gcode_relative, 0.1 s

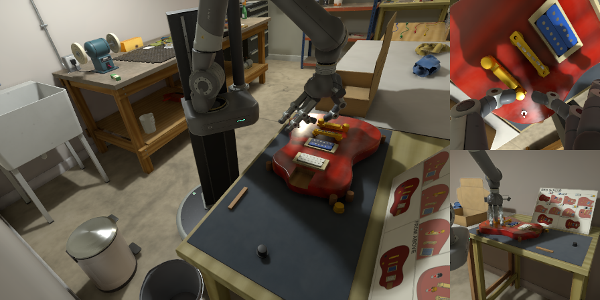R 318 335 929, 0 0 -100, -6 -100 0, 26, tips 0 -28 159, 30 125 157, 0 22 160, -30 125 156. Base. Camera 995 -121 1386, -81 13 -58, 24 96 -11

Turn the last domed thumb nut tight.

G91 G1 X4.5 Y0.8 Z-0.5 A0.0 B0.0 C0.0 S25.4
